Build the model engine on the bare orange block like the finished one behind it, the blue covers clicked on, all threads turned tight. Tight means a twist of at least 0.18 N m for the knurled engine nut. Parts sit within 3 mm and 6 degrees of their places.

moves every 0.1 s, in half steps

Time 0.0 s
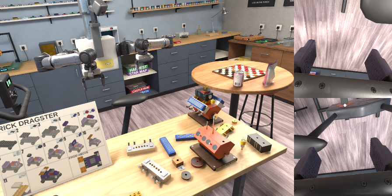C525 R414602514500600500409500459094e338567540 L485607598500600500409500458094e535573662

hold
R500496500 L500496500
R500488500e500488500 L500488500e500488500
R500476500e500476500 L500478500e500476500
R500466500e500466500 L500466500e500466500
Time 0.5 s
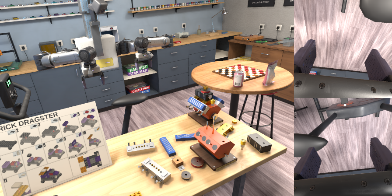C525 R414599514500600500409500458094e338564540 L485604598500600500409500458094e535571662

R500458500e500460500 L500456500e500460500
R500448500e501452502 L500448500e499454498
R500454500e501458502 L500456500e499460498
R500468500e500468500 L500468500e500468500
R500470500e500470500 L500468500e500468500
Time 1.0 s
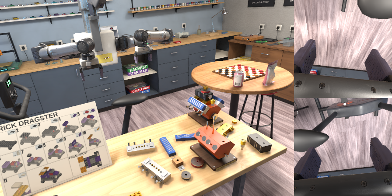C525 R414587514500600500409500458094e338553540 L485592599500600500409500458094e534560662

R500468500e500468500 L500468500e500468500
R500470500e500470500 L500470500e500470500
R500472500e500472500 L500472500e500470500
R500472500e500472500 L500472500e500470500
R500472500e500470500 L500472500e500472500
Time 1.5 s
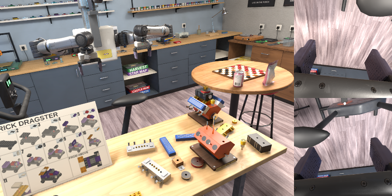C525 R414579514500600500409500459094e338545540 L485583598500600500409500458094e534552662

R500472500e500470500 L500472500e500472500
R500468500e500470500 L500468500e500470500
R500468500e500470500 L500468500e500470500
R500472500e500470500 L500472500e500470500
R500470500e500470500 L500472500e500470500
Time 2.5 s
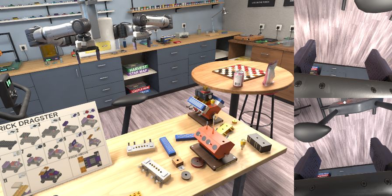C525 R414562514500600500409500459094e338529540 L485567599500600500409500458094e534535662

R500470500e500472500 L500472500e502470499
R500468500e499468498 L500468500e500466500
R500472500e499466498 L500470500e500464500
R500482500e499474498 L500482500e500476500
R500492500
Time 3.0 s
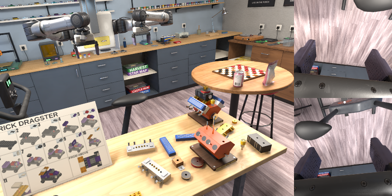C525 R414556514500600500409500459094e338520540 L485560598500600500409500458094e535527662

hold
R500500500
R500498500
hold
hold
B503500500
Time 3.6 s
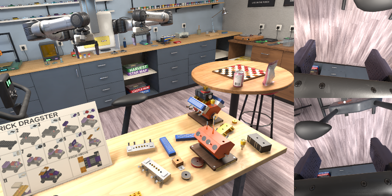C525 R414556514500600500409500459094e338520540 L485560598500600500409500458094e535527662

B509500501
B516500501
B522500502
B527500502
B532500503
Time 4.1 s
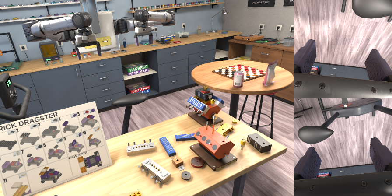C525 R420556504500600500409500458094e342520532 L490561589500600500409500458094e538527655

B538500503
B543500504
B548499504
B552499504
B556499505
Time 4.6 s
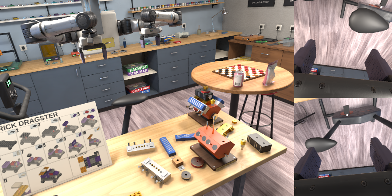C525 R431556484500600500410500457094e354520509 L500561570500600500410500457094e549527635

B560499505
B564499505
B566498506
B568498506
B570498506
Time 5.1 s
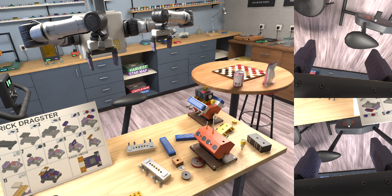C525 R451556450500600500411500455094e371520476 L518561537500600500411500455094e563527606

B572497506
B574496506
B574496506
B573496506
B573496506
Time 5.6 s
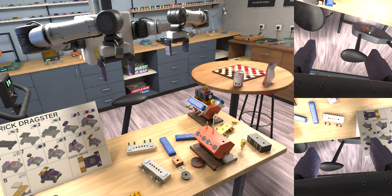C525 R471556414500600500412500453094e391520439 L536560503500600500412500452094e579527573

B572496506
B570495506
B568495506
B566495506
B563495506
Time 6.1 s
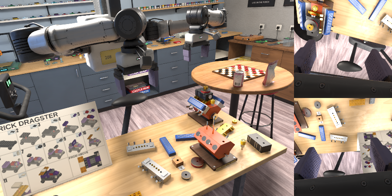C525 R490555381500600500413500451094e410520403 L553560471500600500413500450094e595527542

B559495505
B556495505
B551495504
B547495504
B542496503
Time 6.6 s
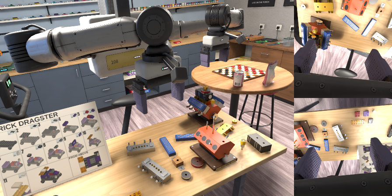C525 R504556355500600500414500449094e424520376 L565560447500600500414500449094e607527518

B537496503
B532496503
B526497503
B520498502
B514499501
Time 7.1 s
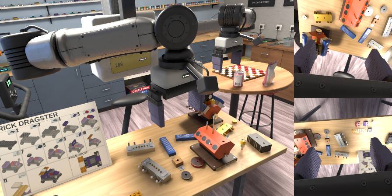C525 R512555343500600500414500448094e432520361 L572560435500600500414500448094e614527504

B508499500
hold
hold
hold
hold
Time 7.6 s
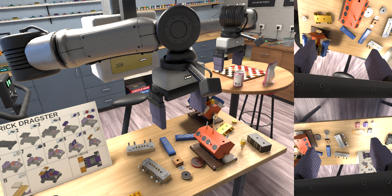C525 R512556341500600500414500448094e433520359 L573560434500600500414500448094e615527502

hold
L504516499500502500460
L513538498500502500460
L522568497500508500460
L531594496500514500500
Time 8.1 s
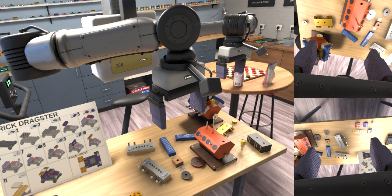C525 R512556341500600500414500448094e433520359 L576571433500600500412500452086e615531504

L537612494500516500460
L539618493500516500460
L540620495500516500461e498538508
L542620494499516498500
L542622494497518499500
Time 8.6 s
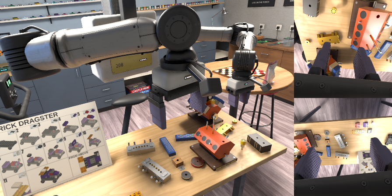C525 R512556341500600500414500448094e433520359 L587604431500600500406500466041e615543507

L539622493498518501500
L539620493500518500500
L539620493499516498500
L532610493499514498500e491538480
L524594496500510500500e491532480
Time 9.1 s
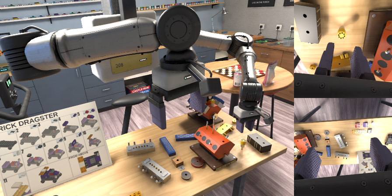C525 R512556341500600500414500448094e433520359 L596635430500600501402500481034e613556503

L514566496e492526484
L506540498e494516492
L502518499
hold
L500500500
hold
L500500500
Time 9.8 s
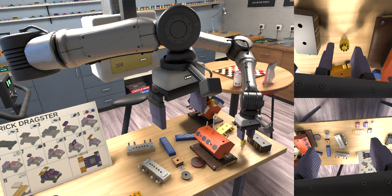C525 R512556341500600500414500448094e433520359 L598643429500600500402500482034e611560501

L498504501
L496508501
L496518501
L497526499499500498500
L498530501
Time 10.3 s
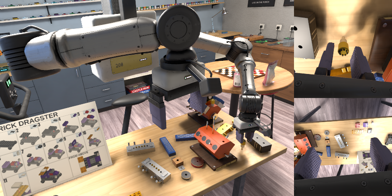C525 R512556341500600500414500448094e433520359 L597647429500600500402500482034e611562500

L498528501
L500522500
L502514499
L500508500
hold
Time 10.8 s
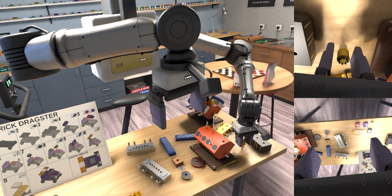C525 R512556341500600500414500448094e433520359 L597652429500600500402500482034e610564499

L500500500
L500498500500500500466
hold
L500500500
hold
hold
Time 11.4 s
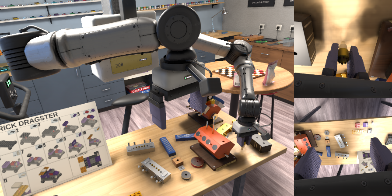C525 R512556341500600500414500448094e433520359 L597652429500600500402500482020e610564499

hold
hold
hold
L500484500
L497462499
L487432492500498500500
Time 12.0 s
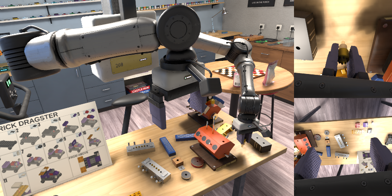C525 R512556341500600500414500448094e433520359 L596648429500600500402500482019e611563500

L474410483500494500500e512460499
L454402471500488500500
L437408460501484502500
L419424451501480502500
L412442448500480500500
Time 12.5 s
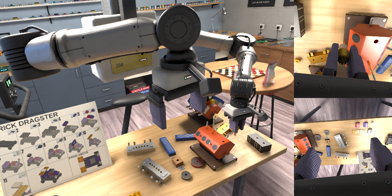C525 R512556341500600500414500448094e433520359 L580623419500600500405500468019e612555494

L419468451500480500500
L432490459500482500500e483508442
L456508474e487506458
L479514487500496500500
L495510496
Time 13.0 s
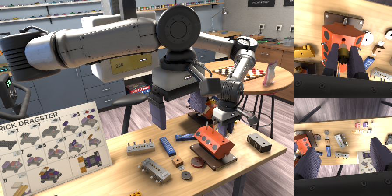C525 R512556341500600500414500448094e433520359 L567622412501600500409501458019e608557481

hold
L501502502
hold
hold
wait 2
L500504500
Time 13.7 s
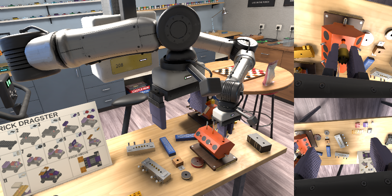C525 R512556341500600500414500448094e433520359 L567622412501600500409501458019e608557481

L499506498
L499510498
L500512500
L499512503
L498512501
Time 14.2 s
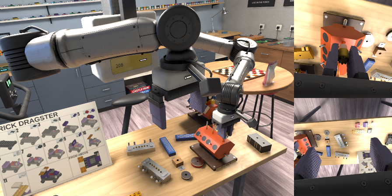C525 R512556341500600500414500448094e433520359 L567625412501600500409501458019e607558481

L500512500
L500510500
L500510500
L500512500
hold
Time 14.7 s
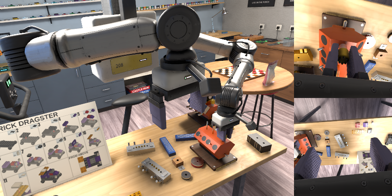C525 R512556341500600500414500448094e433520359 L567628412501600500409500458019e607560480

hold
L500502500500500500516
hold
hold
hold
hold
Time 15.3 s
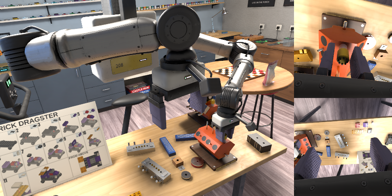C525 R512556341500600500414500448094e433520359 L567628412501600500409501458035e607560480

hold
hold
hold
L500482500
L500462500
L504438502498502501500
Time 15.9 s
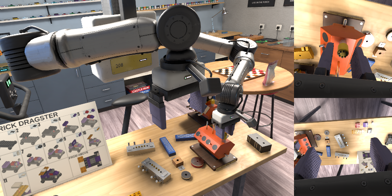C525 R512556341500600500414500448094e433520359 L567623412501600500409500458035e607559481

L504422509498506504518
L511422527494518506500
L521434546489532509500e526458571
L530460566485546513500
L536486582480554516500
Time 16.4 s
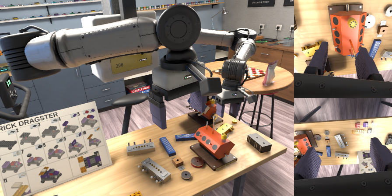C525 R512555341500600500414500448094e433520359 L572607424491599491402490486053e613549496

L539516594477556516500
L541536597475556512500
L540554596472554509500
L540566591472550509500
L536578586471548507500
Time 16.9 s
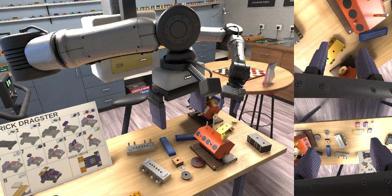C525 R512556341500600500414500448094e433520359 L583620449472593476409482538053e612547533

L535584578469548504500
L530584566468544502500
L525580555469540501500
L518574545473536499500
L513568534477530498500
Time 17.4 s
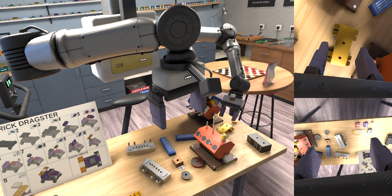C525 R512556341500600500414500448094e433520359 L590641465459584465430495571053e608549544

L507554522484520498500
L501536509490512499500
L498520501
hold
hold
L500500500
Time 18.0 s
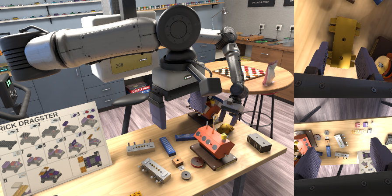C525 R512556341500600500414500448094e433520359 L590648467456582463436500577053e608553542

L494510494
L486522490e505508479
L482528488e505516475
L484528484
L486524490
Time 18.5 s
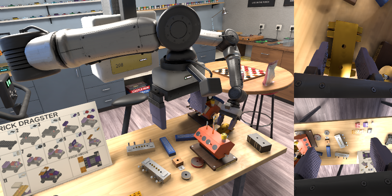C525 R512556341500600500414500448094e433520359 L587654464456582463436500576053e609556538

L490516492
L498508497502500499500
L499502498
hold
L500500500500500500460
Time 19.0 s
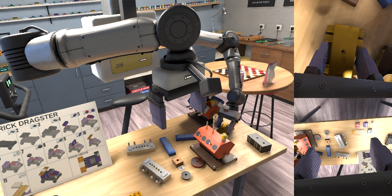C525 R512556341500600500414500448094e433520359 L586656463456582463436500577053e609558536

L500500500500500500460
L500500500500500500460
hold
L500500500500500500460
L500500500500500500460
